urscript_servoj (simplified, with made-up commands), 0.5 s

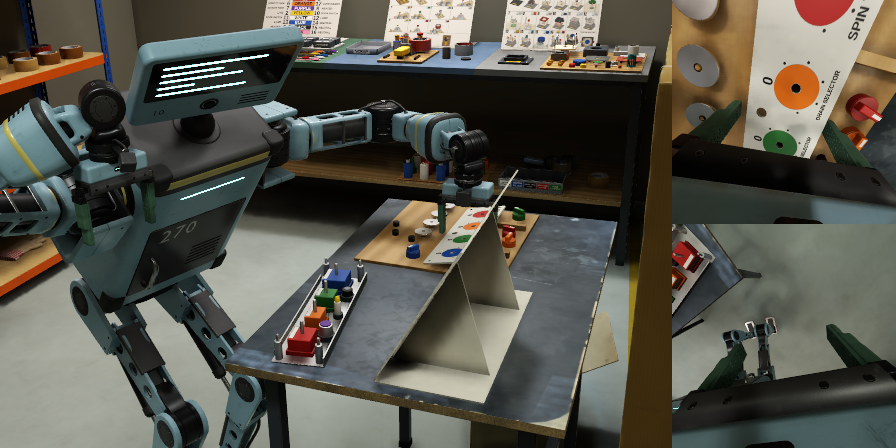R joints 168 69 -88 123 -52 115 -118, 342 -323 278, 0 0 -100, 0 -100 0, 110. L joints 118 80 -82 97 -92 91 -55, 476 513 26, 0 1 -100, 95 31 0, 110. Torso joints 266. Base. Camera 1480 -999 776, -64 67 -37, 74 67 -4
right: servoj([2.9300, 1.2083, -1.5376, 2.1434, -0.9145, 2.0031, -2.0526])
right: rq_move(0)
left: servoj([2.0554, 1.3936, -1.4323, 1.6968, -1.5997, 1.5832, -0.9544])
left: rq_move(0)
set_torso([0.266])
set_base([0.000, 0.000, 0.0000])

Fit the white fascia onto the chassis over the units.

left: servoj([2.0476, 1.3932, -1.4328, 1.6958, -1.6022, 1.5746, -0.9549])
left: rq_move(50)
set_base([0.000, 0.000, 0.0002])
